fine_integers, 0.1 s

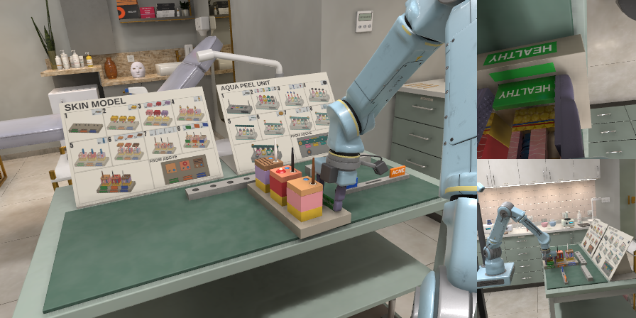R 476 -139 48, 0 13 -99, -100 -7 -1, 56. Camera -77 265 409, 89 -30 -34, -34 -94 -7
47578,-13915,4818,-22216,20763,1391,5592

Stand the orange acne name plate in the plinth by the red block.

47387,-13945,5329,-22217,20763,1393,5592
